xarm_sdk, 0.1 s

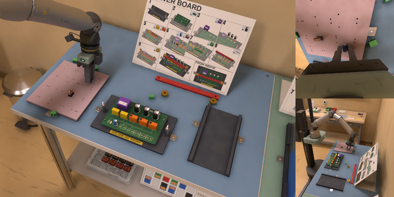R 591 -151 18, -23 -1 -97, 97 11 -23, 21. Base. Camera -4 -616 760, 61 22 -76, 40 -91 6
arm.set_servo_cartesian([590.8, -151.3, 17.6, -166.7, -1.1, 96.0])
arm.set_gripper_position(166)
base.move(0.0, 0.0, 0.0)

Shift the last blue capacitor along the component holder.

arm.set_servo_cartesian([591.0, -151.4, 17.7, -166.6, -1.1, 95.9])
arm.set_gripper_position(204)
